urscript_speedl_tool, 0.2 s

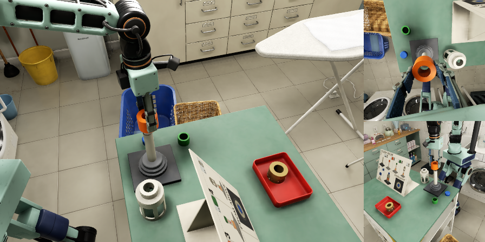R -108 558 543, 0 100 1, 42 1 -91, 54. Camera 1652, -2 73 69, 100 2 0

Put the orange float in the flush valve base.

speedl(in_tool([-0.020, -0.007, 0.052, -0.02, -0.01, -0.04]), a=5)
rq_move(178)
